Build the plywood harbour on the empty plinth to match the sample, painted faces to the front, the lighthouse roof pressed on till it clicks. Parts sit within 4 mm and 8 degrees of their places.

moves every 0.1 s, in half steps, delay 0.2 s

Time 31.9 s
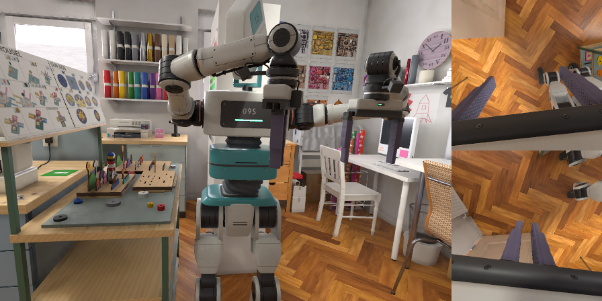C510 R530530395500600500540499591017e465477432 L602533431500600500400500492128e649491488

B438498525
B441499523
B446499521
B454499518
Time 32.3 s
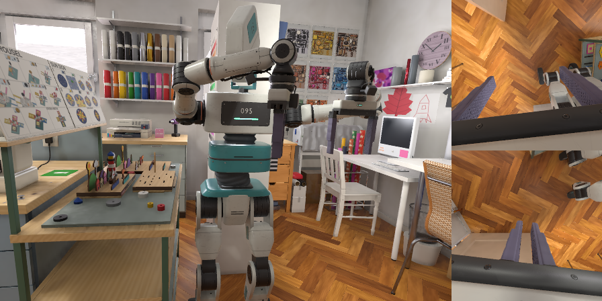C510 R536530424500600500533500594017e468477456 L605533465500600500401500484128e648491525

B464499514
B475500510
B487500506
B496500500
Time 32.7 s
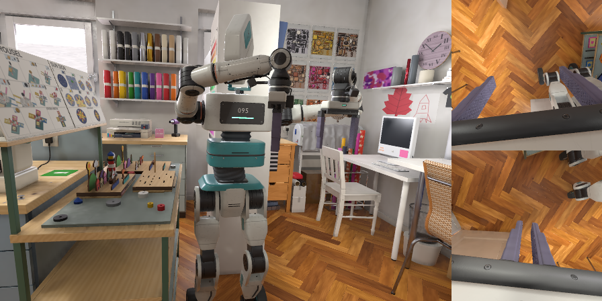C510 R538530444500600500528500596017e470477471 L606532489500600500402500479128e646491548

B500500494
B501500487
B500500481
B500500474
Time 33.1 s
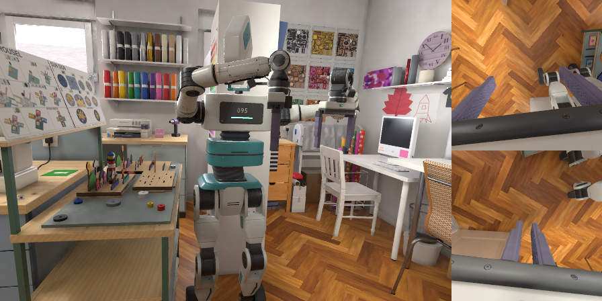C510 R537530445500600500529500596017e468477472 L605533490500600500402500480128e645491546

R498500500 L498500500 B499500468
L498500498 B499500462
B500500456
B500500451
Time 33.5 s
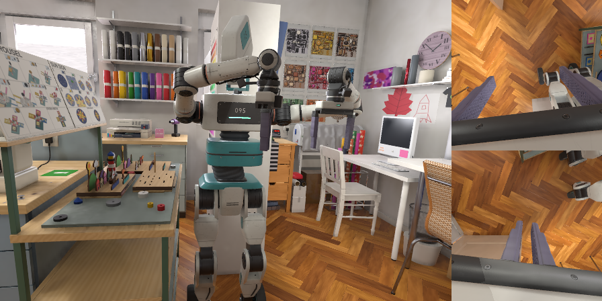C510 R527530443500600500537500593017e459477477 L598533482500600500401500488128e643491534

B500500446
R498500500500502502500 L498500500 B500500441
B500500436
R498500500500500500500 B500500432
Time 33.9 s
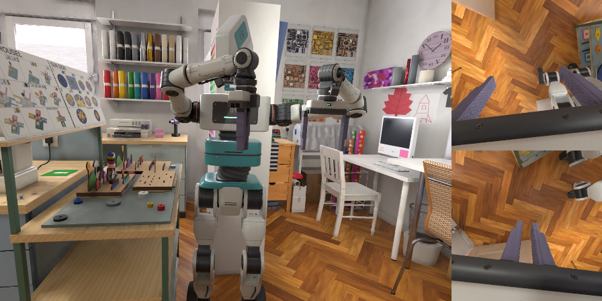C510 R507530442500600500551500586017e445477486 L583533469500600500400500504128e635491512

B500500428
B500500425
B500500422
B500500420
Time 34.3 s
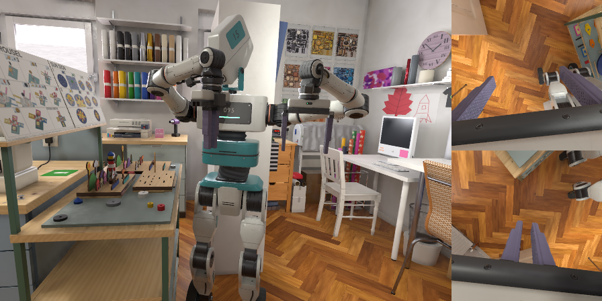C510 R480530446500600500569500573017e428477502 L560533456500600500403500525128e620491486

B500500419
B500500418
B500500417
B500500416
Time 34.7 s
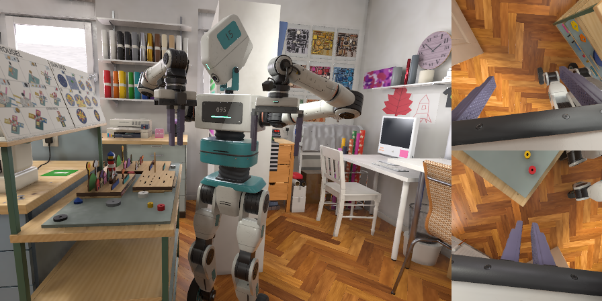C510 R451530457500600500585500553017e415477525 L532533447500600500412500548128e596491461

B500500417
B500500418
L500500500 B500500419
B500500421
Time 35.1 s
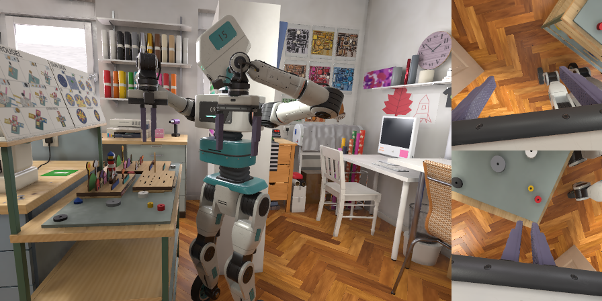C510 R425530475500600500595500530017e407477550 L500533445500600500428500569128e567491443

B500500424
B500500427
B500500430
B500500433
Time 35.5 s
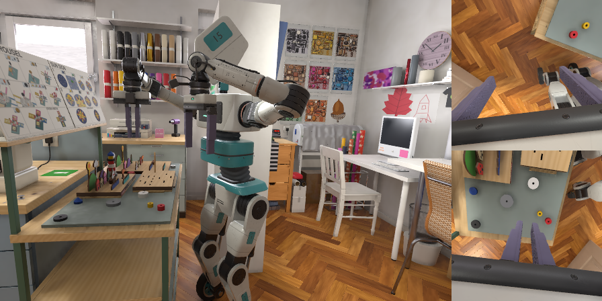C510 R405530498500600500600500507017e406477575 L471533451500600500446500584128e536491433

B500500438
B500500443
R502500498 B500500448
B500500453
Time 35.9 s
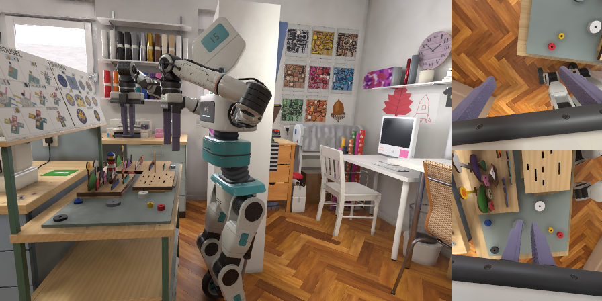C510 R394530521500600500599500487017e409477595 L449533461500600500464500593128e509491430

B500500459
L502500498 B500500464
B500500470
B500500477
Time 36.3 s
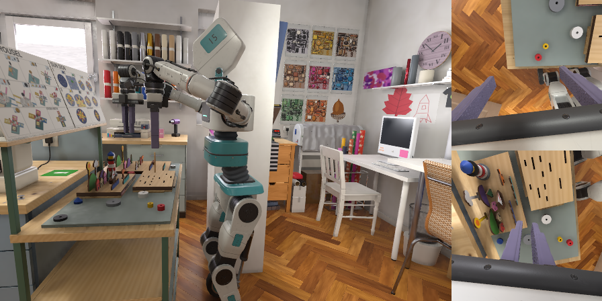C510 R389530537500600500596500473017e414477608 L435533471500600500477500597128e492491432

B500500484
R500500498 L500500498 B500500490
hold
hold
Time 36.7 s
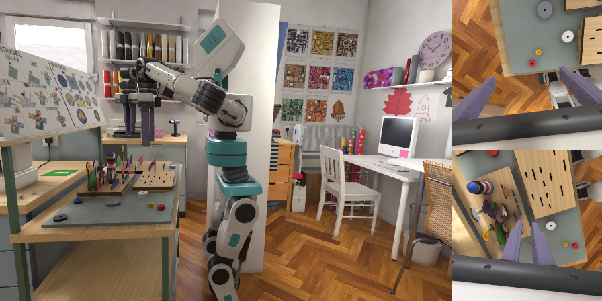C510 R387530545500600500594500467017e416477613 L429533475500600500484500599128e484491433

R502502502 L499500496
R504510517500498500500 L491500481
R507520537500494500500 L481500459
R514532562500490500500 L469500435
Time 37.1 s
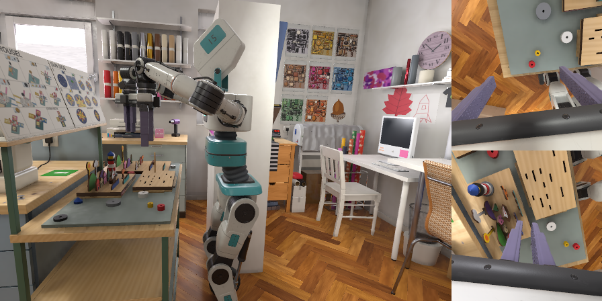C510 R387530545500600500594500467017e416477614 L428533475500600500484500599128e485492432

R519542579500486500500 L459500416
R520548588500486498500 L456500407
R520548590500486498500 L458500409
R522548590500486498500 L468500429
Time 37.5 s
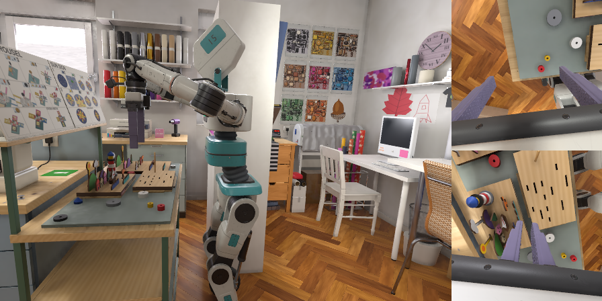C510 R390538560499600500597501475017e414481633 L421533459500600501484499599128e485493432

R522548590500486498500 L478500453
R522548590500484498500 L489500476
R520548590502484500500
R522550590502486500500 L498500500
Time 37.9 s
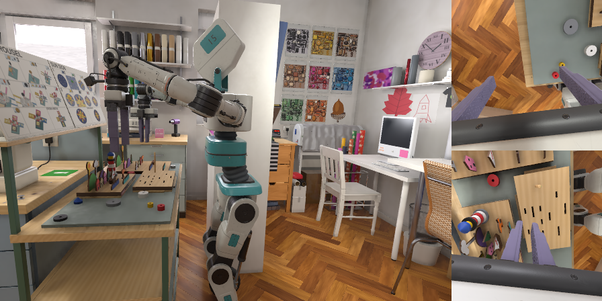C510 R395549580500600499599500486017e418488654 L415533446501600501484499599128e483493433

R520550588502486498500e542524578
R520552588502486498500e546522573
R520554586500486498500
R521556584500486498500
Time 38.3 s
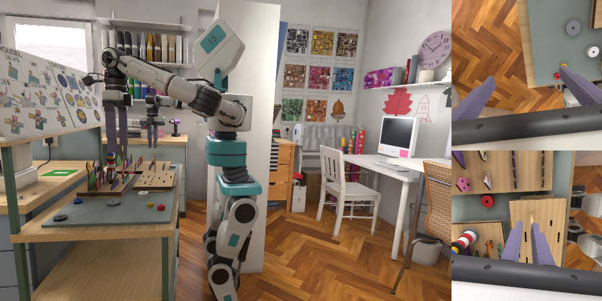C510 R400560599499600500600501497017e427494672 L414533445500600500484500599128e483493433

R519558583500486500500
R519560581502488500500
R516558573502490500500
R511548552500492500500
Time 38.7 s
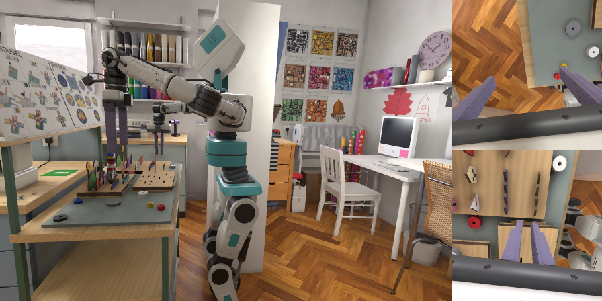C510 R404573618500600499600500508017e440501686 L414533445500600500484500599128e483493433

R508536529500494500500
R504520513
hold
hold
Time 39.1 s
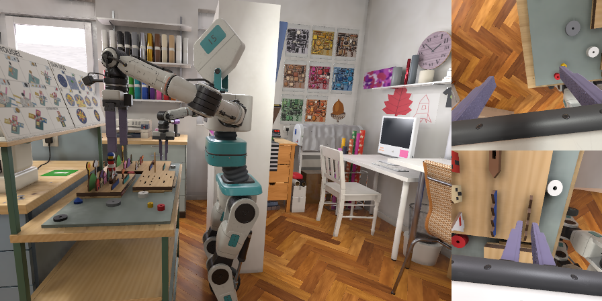C510 R407582628500600500599500514017e447504691 L414533445500600500484500599128e483493433

hold
hold
hold
L498500502
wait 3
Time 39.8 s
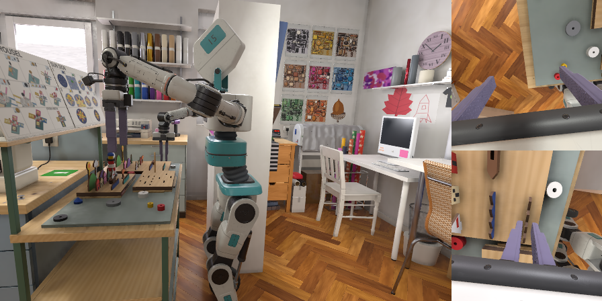C510 R407582628500600500599500513017e447504691 L414533445500600500484500599128e483493433

R500522498
R498544498
R500550500
R500542500
